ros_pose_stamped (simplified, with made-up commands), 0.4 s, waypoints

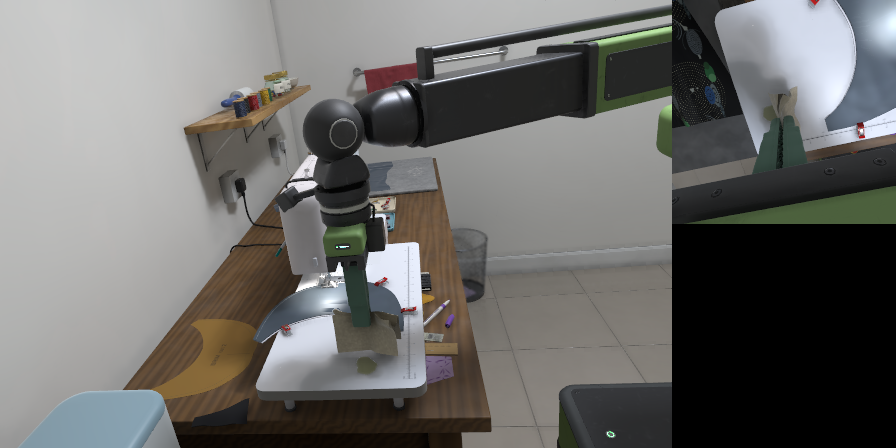R 698 354 898, 0 0 -100, 0 -100 0, 3. Camera 602 919 1253, 18 -92 -35, -98 -14 -15
pose: {position: {x: 0.6984, y: 0.3545, z: 0.8980}, orientation: {x: -1.000, y: 0.001, z: 0.001, w: 0.001}}
gripper: {position: 0.0028}

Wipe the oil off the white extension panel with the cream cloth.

pose: {position: {x: 0.6983, y: 0.3545, z: 0.8673}, orientation: {x: -1.000, y: 0.001, z: 0.001, w: 0.001}}
gripper: {position: 0.0055}
